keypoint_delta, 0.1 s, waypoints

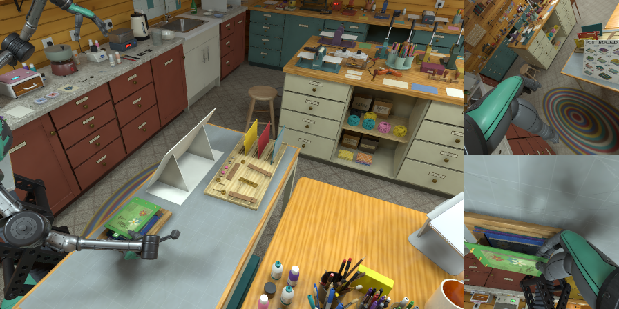R -358 903 683, -62 10 77, -9 98 -20, 0, tips 12 39 123, 23 53 124, 5 55 125, -10 43 56, -22 42 51. L -599 392 1323, 0 100 0, -82 0 -57, 96, tips 15 12 123, 21 -106 124, 4 -106 125, -13 -107 122, -28 -104 102. Base. Camera 977, 1 61 79, 100 -1 0

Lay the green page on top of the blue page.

R500497501500506500500497501t501499500i500501500m501500499r500500500l500500500 L500500500500500500500500499 B499500500
